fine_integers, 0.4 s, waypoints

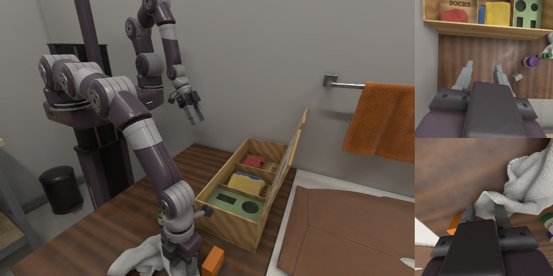R 571 -276 16, 2 0 -100, -99 13 -2, 43. L 344 160 252, 50 -5 -86, -10 -99 -1, 49. Base. Camera 793 -530 532, -46 79 -41, 87 50 -1
57099,-27572,1639,-20607,23489,-188,4348,34399,15962,25231,30088,-1590,8185,4905,0,0,0

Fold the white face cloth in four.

56842,-27461,1193,-20627,23508,-137,3347,34412,15958,25229,30092,-1592,8180,4905,-7,14,-2
